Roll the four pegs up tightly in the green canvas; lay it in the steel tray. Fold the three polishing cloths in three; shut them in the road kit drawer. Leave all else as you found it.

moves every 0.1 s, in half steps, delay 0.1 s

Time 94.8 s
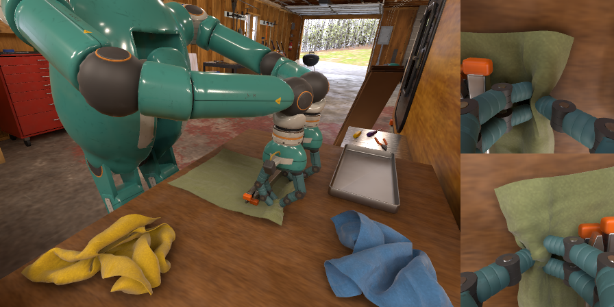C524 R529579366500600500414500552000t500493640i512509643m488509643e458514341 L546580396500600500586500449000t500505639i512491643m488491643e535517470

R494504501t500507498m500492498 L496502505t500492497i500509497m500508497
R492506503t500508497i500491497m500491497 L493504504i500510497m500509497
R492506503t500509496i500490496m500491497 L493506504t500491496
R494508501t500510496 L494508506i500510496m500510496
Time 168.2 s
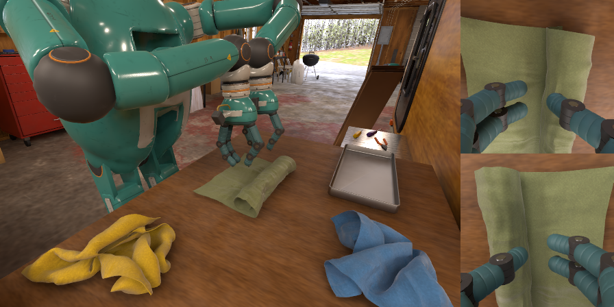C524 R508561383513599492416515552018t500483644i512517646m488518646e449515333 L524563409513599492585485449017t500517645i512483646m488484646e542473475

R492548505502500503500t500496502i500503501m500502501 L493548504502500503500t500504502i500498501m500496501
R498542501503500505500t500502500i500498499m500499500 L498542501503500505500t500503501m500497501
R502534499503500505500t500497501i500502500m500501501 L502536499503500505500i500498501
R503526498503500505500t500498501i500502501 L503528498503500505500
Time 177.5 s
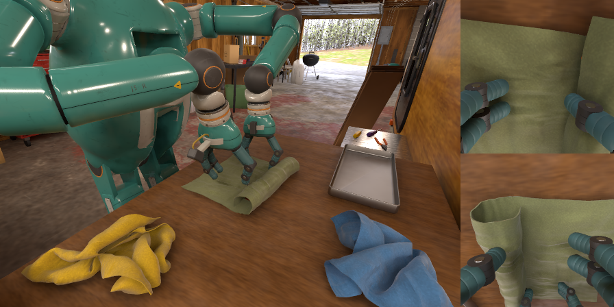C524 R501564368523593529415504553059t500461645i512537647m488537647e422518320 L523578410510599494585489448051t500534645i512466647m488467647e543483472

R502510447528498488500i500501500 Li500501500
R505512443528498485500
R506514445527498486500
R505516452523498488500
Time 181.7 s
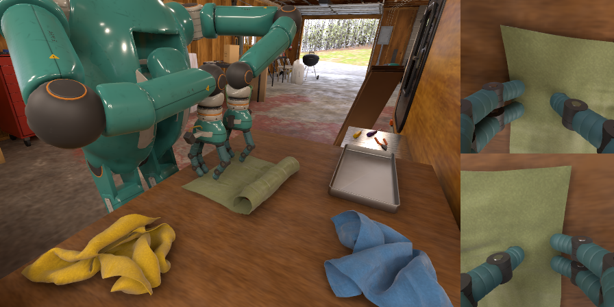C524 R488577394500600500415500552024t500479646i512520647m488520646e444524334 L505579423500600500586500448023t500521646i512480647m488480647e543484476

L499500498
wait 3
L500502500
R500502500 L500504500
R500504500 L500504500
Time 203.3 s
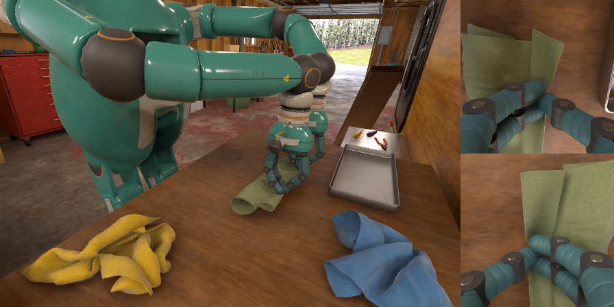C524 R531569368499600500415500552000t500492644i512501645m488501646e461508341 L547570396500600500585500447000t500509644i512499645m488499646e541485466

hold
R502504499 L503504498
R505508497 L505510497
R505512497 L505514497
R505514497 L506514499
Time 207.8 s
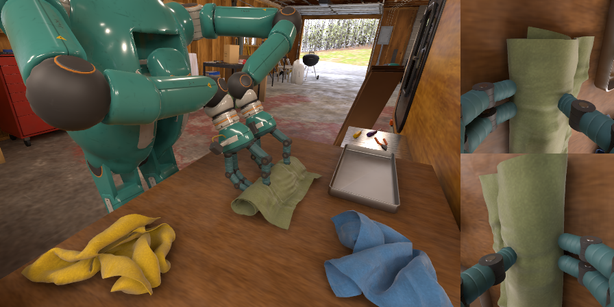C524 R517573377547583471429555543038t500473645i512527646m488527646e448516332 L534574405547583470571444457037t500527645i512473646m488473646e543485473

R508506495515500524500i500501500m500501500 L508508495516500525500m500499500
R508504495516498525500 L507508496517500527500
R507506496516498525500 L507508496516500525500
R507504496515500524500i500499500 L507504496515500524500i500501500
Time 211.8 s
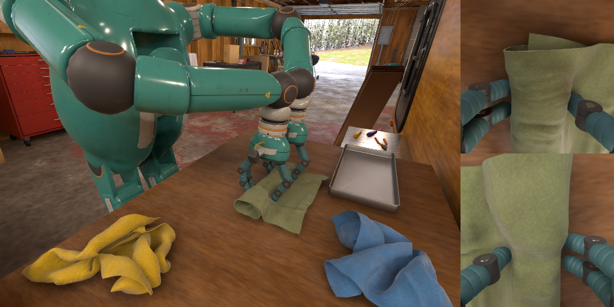C524 R521577375496600503414495552044t500469646i512529647m488529647e457512339 L537579403496600502585505448047t500534646i512470647m488469647e541485467

Rt500503499i500498499m500499499 Lt500495499i500504499m500504499
Rt500511497i500492498m500493498 Lt500487496i500509497m500510497
Rt500517495i500488497m500488497 Lt500480494i500515495m500515495
Rt500520494i500485496m500485496 Lt500479495m500516496
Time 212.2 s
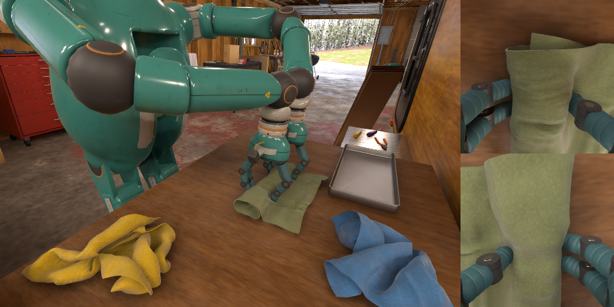C524 R521577375496600503414495552042t500469646i512528647m488528647e457512339 L537579403496600502585505448047t500534646i512471647m488470647e541485467

hold
hold
hold
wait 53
R494504501495500492500 L497502502495500492500
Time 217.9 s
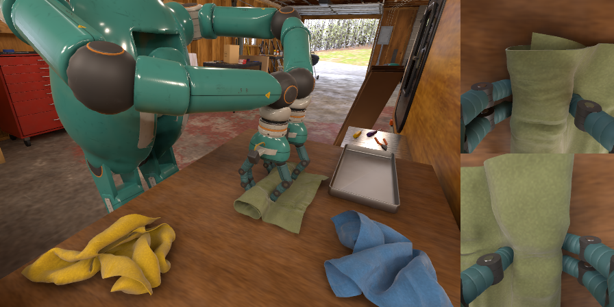C524 R521577375496600503414495551040t500470646i512527647m488527646e457512339 L537579403496600502585504448046t500534646i512471647m488470647e541485467

R490502504488500481500 L493498504488500481500
R489498505484502477500m500487497 L492496505486500478500
R489498505484502477500 L492494505486500478500t500479495
R490500506485500476500 L492494505485500476500
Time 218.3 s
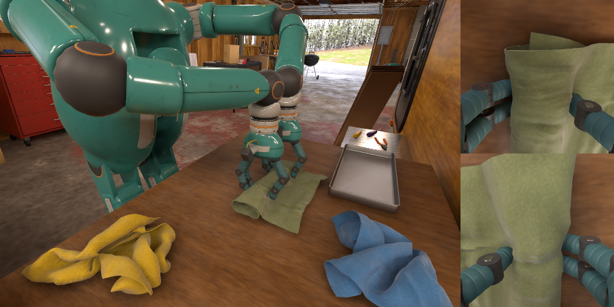C524 R520577375505600498414505551039t500470646i512527647m488526646e454512336 L537579403505600497585494448046t500534646i512471647m488471647e542482469

R488504507485500476500 L492496505485500476500
R487504506486500478500 L493496504485500479500t500489497i500511498m500512497
R489502505486500478500 L493494504486500478500
R489502505486500478500t500513497i500491498m500492498 L493494504485500476500t500492498i500509498m500511497
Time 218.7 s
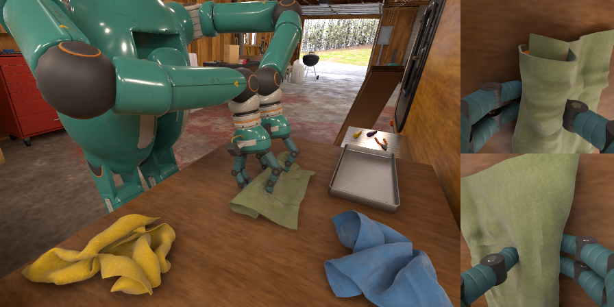C524 R519575376525596485418530549031t500475644i512523646m488522646e451513333 L535577404525596485582471450021t500518643i512481645m488479646e542479471

R489502505486500478500t500511497i500492498m500493498 L493496504485500476500t500491498i500510498m500512497e499508498
R490500506485500479500t500508499i500494499m500495499 L493496504485500476500t500490497e500512496
R490502506484500477500t500507499m500496499 L493496504485500476500e500518496
R490504506485500476500t500508498i500494498m500495499 L493498504485500476500t500489496i500510497m500512496e500524496
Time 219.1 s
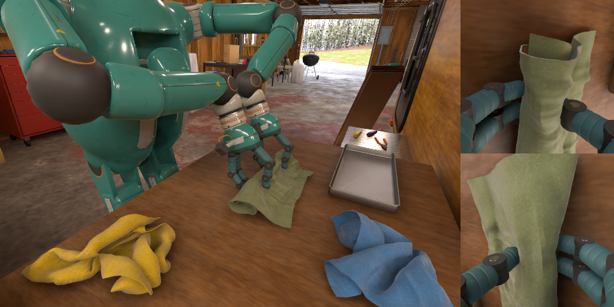C524 R518574376541588474425548545028t500477644i512522646m488521646e449514332 L534576405541588475575452454020t500518644i512482646m488480646e542481471

R490502506487500480500t500510497i500493498m500494498 L495496503486500478500i500511497m500512496e499524494
R493502504492500486500t500511497i500492498 L496498500490500487500i500510497m500512496
Rt500511497m500493498 Lt500492497
Rt500512497i500492498 L500498500499500498500t500492498i500509497m500511497
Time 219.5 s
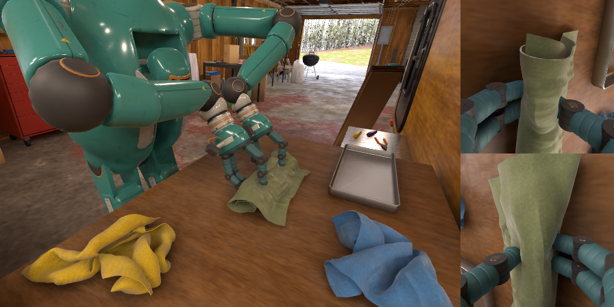C524 R516573377553578467433563540026t500477645i512520646m488520645e448517333 L533575406553578467567438459017t500516643i512484646m488481646e542486470

Rt500512496i500491497m500492498 Lt500493498i500508497m500510497
Rt500513496i500490497m500492498 Lt500493498i500507498
Rt500514495i500490497m500491498 Lt500494498i500506498m500508497
Lt500496499i500505499m500507498
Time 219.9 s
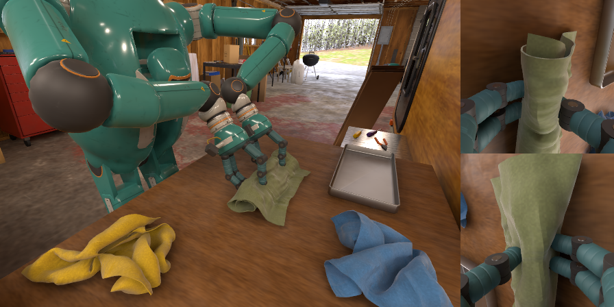C524 R516573377554577466433563540024t500478645i512519646m488519645e448517333 L533575406553578467566437459017t500517644i512484646m488481647e542486470

Rt500514495i500491497 Lt500497499i500504499m500506498
Ri500491497m500492497 Lt500497499m500505499
Rt500513496 Lt500498499i500503499m500504499
Lt500499499i500502499
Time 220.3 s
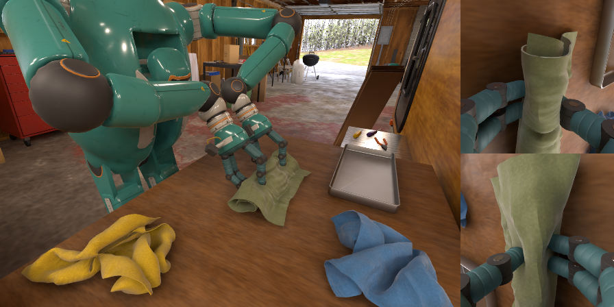C524 R516573377554577466433563540019t500480644i512517645m488517645e448517333 L533575406553578467566437459018t500518645i512484646m488482647e542486470

R500500500m500492498 Lt500499500i500502500m500503499
hold
Rt500513496i500492498
Ri500492498m500492498
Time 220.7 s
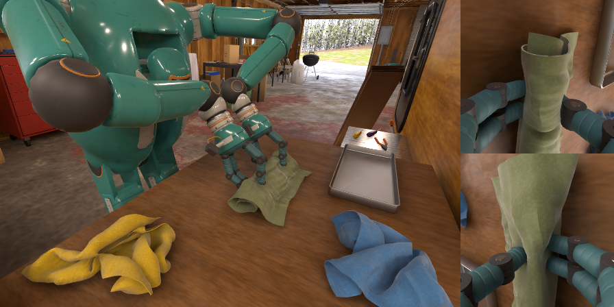C524 R516573377553578467433563540017t500482644i512516645m488516645e448517333 L533575406553578466566437459020t500519645i512483647m488482647e542486470

Rt500513495
R500504500t500511496i500493498m500493498 Lt500498499i500501499
R497508499501500502500t500503498i500500499m500499499 L498500501501500502500t500501500i500498500m500499500
R497508499504500502500t500495501i500507501m500506501 L497500502502498503500t500505500i500494500m500495500
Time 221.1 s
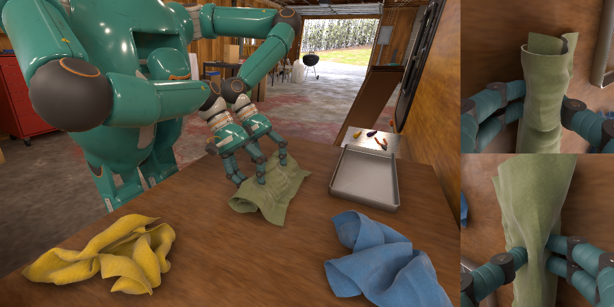C524 R516573377553578467433563540016t500483644i512515645m488516646e448517333 L533575406553578466566437459020t500520645i512483647m488482647e542486470

R496508500505500504500t500491501i500510501m500510501 L497498502502498503500t500506500i500493500m500494500
R496506500503500505500t500492502i500510502m500510502 L498500501503500505500
R496504500503500505500t500495501i500505501m500505501 L498500501503500505500t500502500
R497500502505502504500t500490500i500508500m500508500 L497498502503500505500t500507500i500493500m500493500
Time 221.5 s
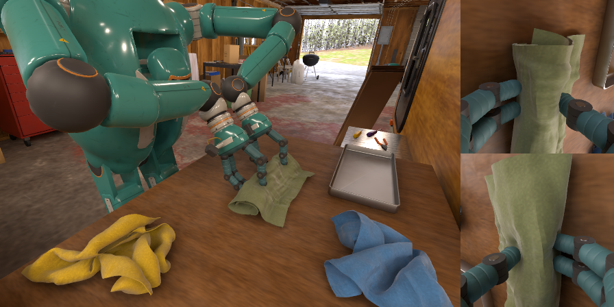C524 R516574377551580468432560541031t500475645i512523646m488523646e447517332 L533575406551580468568440459032t500525645i512477647m488476647e542485470

R497500502505502504500t500488500i500508500m500508500 L497498502503500505500t500510500i500492500m500492500
R498500501503500505500t500493500 L497500502503500505500i500493500
R498498501503498505500t500499500 L497498502503500505500t500503500
R498496501504500507500t500502500 L497498502503500505500
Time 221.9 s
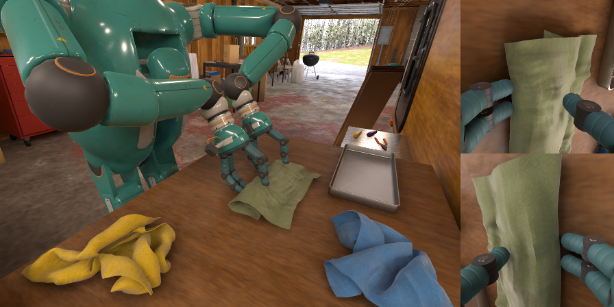C524 R515574378548583470430556543050t500464646i512531647m488531647e447517332 L532575406548582470570443457048t500534646i512469647m488469647e542484471

R497496502504500507500 L498498501504500507500t500499500
R498496501505500508500t500499500i500502500m500502500 L500496500505500508500t500501500i500498500m500497500
R502492499506500510500 L502490499506500510500
R505484497508500514500i500502500m500502500 L503486498509500515500i500498500m500498500
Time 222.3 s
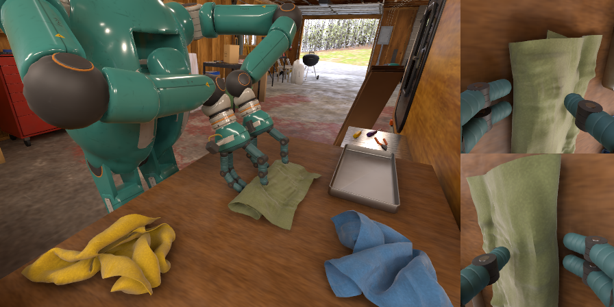C524 R514574378545585473427552544050t500465646i512532647m488532647e447515332 L531574407545585472573447456049t500534646i512468647m488468647e543482471

R505480497512500519500 L505480497512500519500
R505478497513500520500i500502500m500502500 L505478497513500520500t500501500i500498500m500499500e497462502
R507480496514500522500 L507480496514500522500
R507484493513500525500 L508484495515500524500t500501500
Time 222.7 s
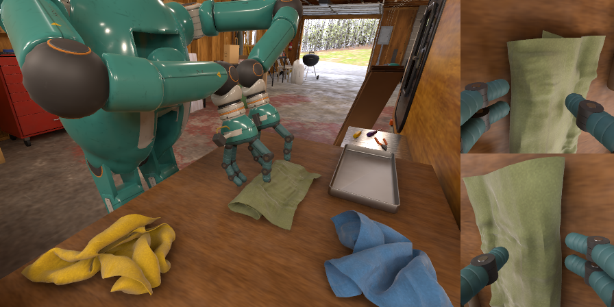C524 R515570378532593481421538548053t500464646i512534647m488534647e449511331 L532570406533592480579462452053t500535646i512466647m488466647e542475473

R510486494516500525500 L510486494516500525500
R512488493516500525500 L510486494516500525500
R510490494516500525500 L510488494516500525500
R508490495514500522500 L508492495515500524500
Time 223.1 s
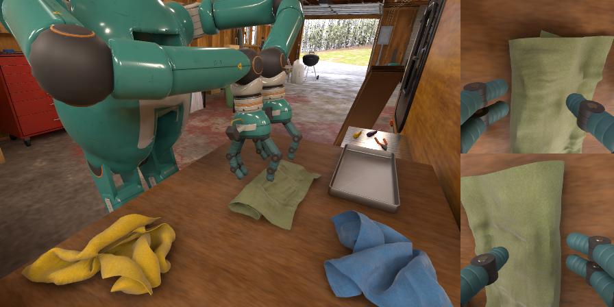C524 R516567377516598490416519551054t500464646i512535647m488535647e452508332 L533567405517598490584480449054t500536645i512465647m488465647e542472473

R507494496511500517500 L507494496512500519500
R505496497507500512500 L503496498507500512500
hold
hold
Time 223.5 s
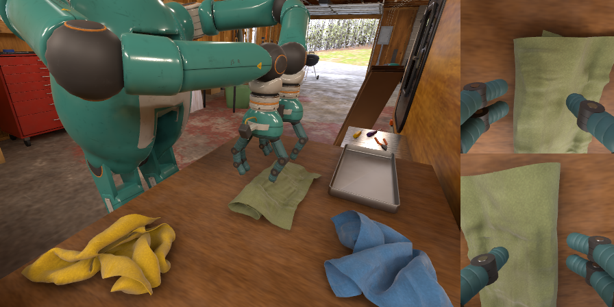C524 R518565376500600500415500552054t500464646i512535647m488535647e455506334 L535566404500600500586499448054t500536645i512465647m488465647e542474471

hold
R498504501496500493500t500503500i500498500m500498500 L497504502496500493500t500498500i500502500m500502500
R495506503492500486500t500508498i500494499m500494499 L495506503492500486500t500492499i500506499m500506499
R492508505487500482500t500504499i500498500m500497500 L493508507488500481500t500497500i500503500m500503500e498482504
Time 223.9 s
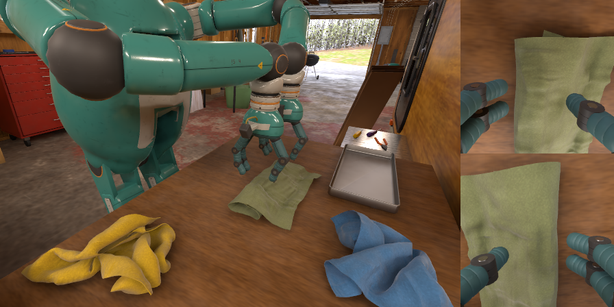C524 R518565376502600500415502552054t500465646i512535647m488535647e455506334 L534566405502600499586498448054t500536645i512465647m488465647e542474471

R489510505484500477500t500499500i500499500m500499500 L491512508488500477500t500491498i500507499m500507499
R489512505484500475500 L490516506485500476500t500502500i500499500m500499500
R490516506484500475500t500500501m500499500 L490518506484500475500t500502500i500500501m500499500
R493516507484500475500t500505500i500497500m500497500 L492518505484500475500t500503501i500499500
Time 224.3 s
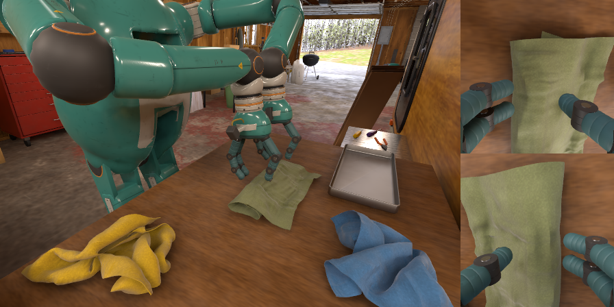C524 R516567377518598488416521551048t500467645i512532646m488532647e451508332 L533568406518598489584479449041t500529644i512470646m488471646e541471472

R493518504484500475500t500503500 L492520505485500476500t500498500i500503500m500502500
R495522503486500478500t500505499i500496500m500496500 L495522503486500478500t500495499i500504499m500504499
R497522502489500483500t500512497i500490498m500490498 L496522500488500481500t500498500i500502500m500502500
R500520500t500503500i500498500m500498500 L501520497t500494499i500505499m500505499
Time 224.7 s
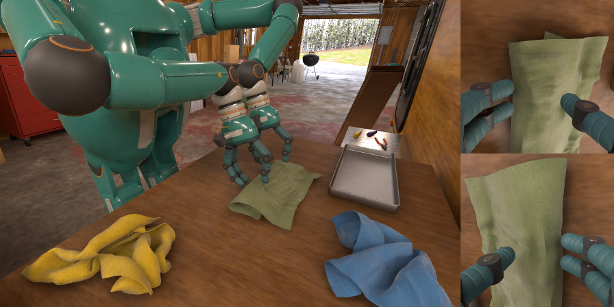C524 R515571377536591477422542547042t500471645i512530646m488529647e449512331 L532572407536591478578458453042t500530645i512471646m488471646e542475471

R503516498500500500500t500496501i500501501m500502501 L505516497500500500500t500501501i500500501m500499501e499506494
R503508498502500503500m500504501 Lm500499501
hold
Ri500501500 Li500499500
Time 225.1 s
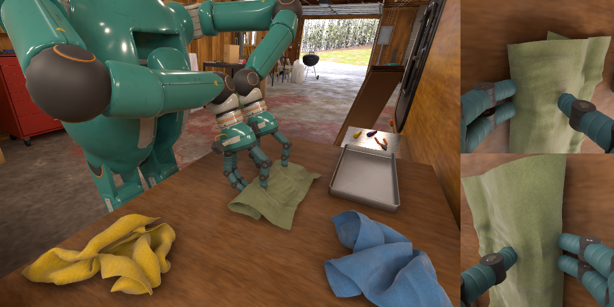C524 R516574377538589476424545546038t500472645i512527647m488527647e449513332 L532576406538589477576455454039t500528645i512473647m488472646e542478470

hold
R502500499m500501500 L500502500501500502500
R503502498504500507500 L503502498505500508500
R505504497509500515500t500501500i500499500m500499500 L505504497509500515500t500499500i500501500m500501500
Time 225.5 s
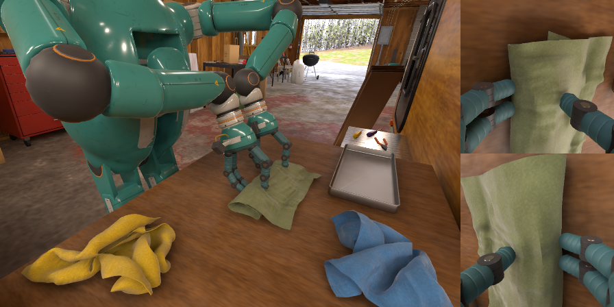C524 R516574377538590476423545546040t500471645i512528647m488528647e449513332 L532576406538590477577456454041t500529645i512472647m488471647e542478470

R507506496514500522500m500499500 L507504496514500522500
R507506496515500524500 L507506496516500525500
R505506497515500524500 L507506496515500524500
R503506498515500524500t500501500i500499500m500499500 L502506496514502522500t500499500i500501500m500501500
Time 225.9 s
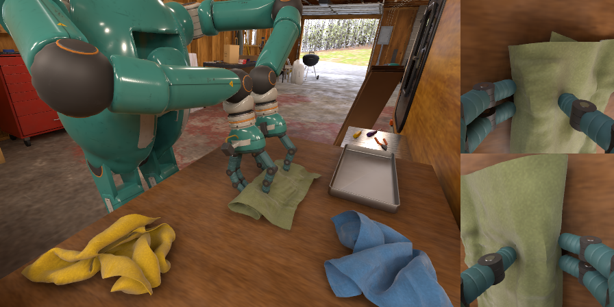C524 R517576376522597486417526550039t500472645i512527647m488528647e450512332 L533577406522597487583475450039t500528645i512472647m488472647e541476469

R503506498514500522500 L503506498514500522500e499504491
R503508498514500522500 L503508498515500524500
R502512499515500524500 L502512499515500524500
R498502501496500493500 L498502501495500492500t500501501
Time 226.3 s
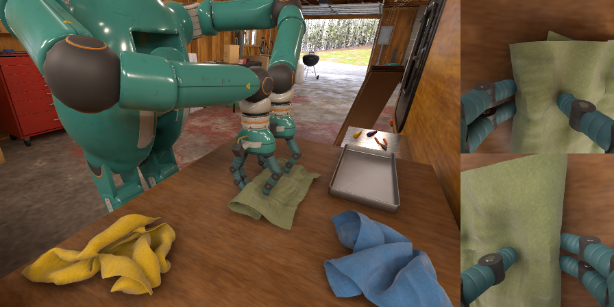C524 R517576376506600496415507552038t500472645i512527647m488527647e453511334 L534577405506600497585493448037t500527645i512473647m488473647e541477468

Rt500500501
hold
hold
hold
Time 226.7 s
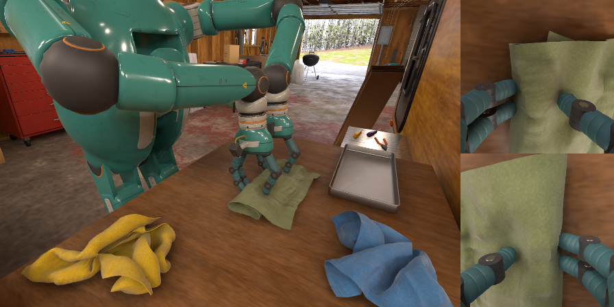C524 R517576376511599493415513552038t500472646i512527647m488527647e453511334 L534577405512599493585486449038t500528646i512473647m488473647e541476468

hold
hold
R502502499499500498500t500496500i500503500m500503500 Lt500504500i500497500m500497500
R503502498497500495500 L503502501497500495500t500505500
R505502497496500493500t500493500i500505500m500505500 L506502499496500493500t500507500i500495500m500495500
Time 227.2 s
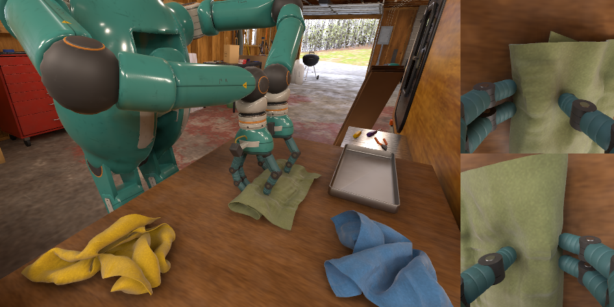C524 R517576376512599492416515552041t500471646i512528647m488528647e452511334 L534577405512599493585486449041t500530646i512472647m488472647e541475468

R507504496499500498500t500493500i500505500m500505500 L508502495499500498500t500508500i500495500m500495500
R508506495503500505500t500495500i500504500m500504500 L510504494503500505500t500504500
R508506495507500512500t500499500i500503500m500503500 L507508496507500512500t500501500
R507510496511500517500i500502500 L505510497512500519500t500498500
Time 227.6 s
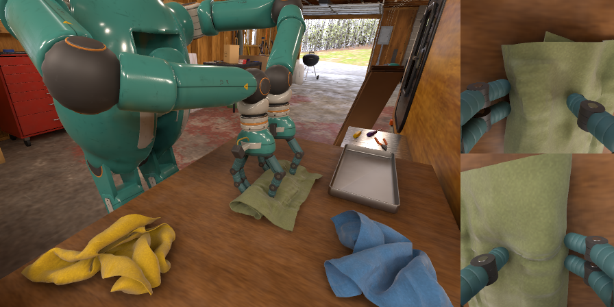C524 R519576375512599493415514552052t500464645i512533647m488534647e453511334 L536578404512599493585487449053t500537646i512467647m488467647e541476467

R505514497513500520500 L505512497513500520500i500499500
R500500500499500498500 L500500500499500498500
Rt500501500i500499500 Lt500498500
Ri500499500m500499500
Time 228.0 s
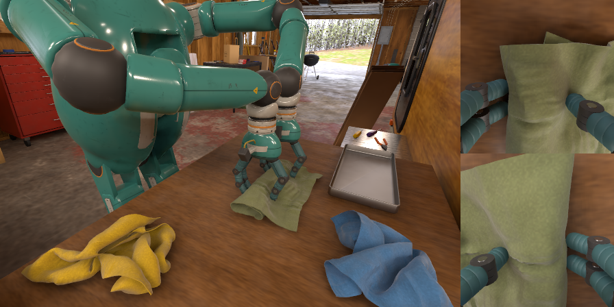C524 R519577375505600496415507552054t500464646i512535647m488535647e454511335 L536579404505600497585494448053t500536646i512466647m488466647e541478467

hold
Lt500501500
hold
hold
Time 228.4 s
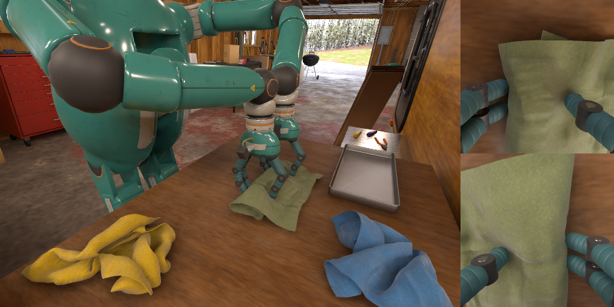C524 R519576375508600495415509552053t500465645i512534647m488535647e454511335 L536578404507600496585492449052t500535646i512466647m488466647e541477467

Rt500497500i500503500m500502500 Lt500502500i500498500m500498500
R503504498502500503500t500496500i500505500m500504500 L503502498501500502500t500504500i500495500m500496500
R507506496503500505500t500498500i500502500m500502500 L507504496503500505500t500502500i500498500m500498500
R507508496506500510500t500497500i500503500m500503500 L507508496506500510500t500503500i500497500m500497500
